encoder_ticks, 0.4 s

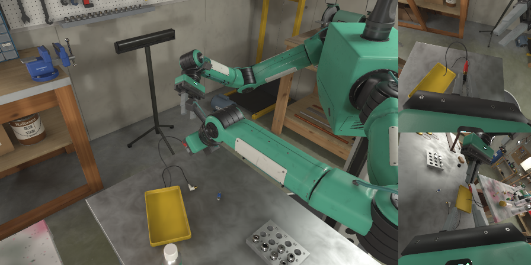R joints 57 6 -42 86 -97 75 -87, 618 140 230, -5 85 -52, 60 44 67, 34. L joints 97 72 -95 117 -88 50 0, 586 287 209, 45 -45 -77, -70 -71 0, 9. Torso joints 657. Camera 488 916 750, 10 -79 -61, -99 -11 -1
2698,2119,1567,3021,940,2901,1057,34,3148,2871,962,3379,1051,2616,2045,9,657

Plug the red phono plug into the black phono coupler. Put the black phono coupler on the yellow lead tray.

2707,2145,1590,2998,973,2925,1019,34,3144,2908,959,3345,951,2623,2189,0,656
